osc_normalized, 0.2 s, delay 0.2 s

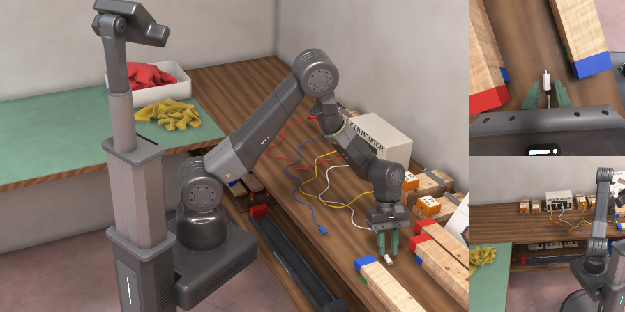R 375 -431 853, -21 -27 -94, -79 61 0, 27. Base. Camera -846 -958 1944, 63 57 -52, 67 -74 0

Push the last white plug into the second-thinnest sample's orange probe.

[0.003, 0.001, -0.018, 0.003, 0.005, 0.000, 1.00, 0.000, 0.000, 0.000]
